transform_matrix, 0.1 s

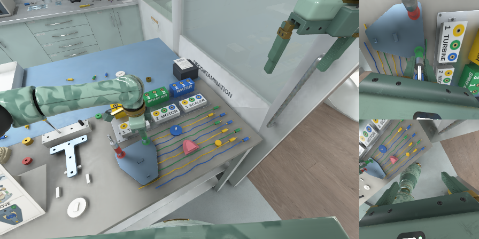R 387 -277 406, 0 0 -100, 0 -100 0, 110. L 451 115 100, 1 0 -100, 99 15 1, 21. Base. Head -4 51. Camera 108 -6 592, 62 -4 -78, -6 -100 0
right matrix: 1.000 0.000 -0.004 0.387 0.000 -1.000 0.001 -0.277 -0.004 -0.001 -1.000 0.406; gripper: 0.110
left matrix: -0.151 0.989 0.007 0.451 0.989 0.151 -0.001 0.115 -0.002 0.007 -1.000 0.100; gripper: 0.021
base: 0.000 0.000 0.000
head: -0.064 0.897

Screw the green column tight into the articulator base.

right matrix: 1.000 0.000 -0.003 0.386 0.000 -1.000 0.000 -0.276 -0.003 0.000 -1.000 0.407
left matrix: -0.153 0.988 0.006 0.448 0.988 0.153 0.000 0.116 -0.001 0.006 -1.000 0.100; gripper: 0.015
